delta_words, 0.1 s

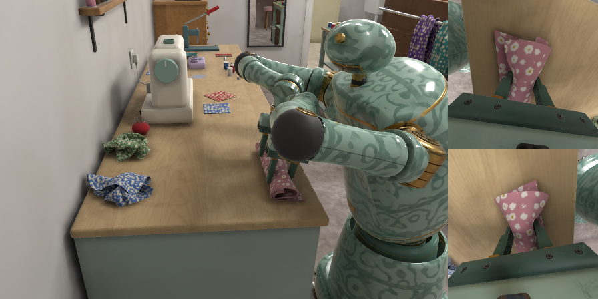R 140 529 1008, -21 98 -1, 98 21 5, 42. L 149 530 856, -21 98 -1, -98 -21 -4, 42. Base. Camera 686, 0 46 89, 100 0 0

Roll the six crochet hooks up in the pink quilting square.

R right 3 up 1 tipaway 0 close 1 L right 3 B500500500
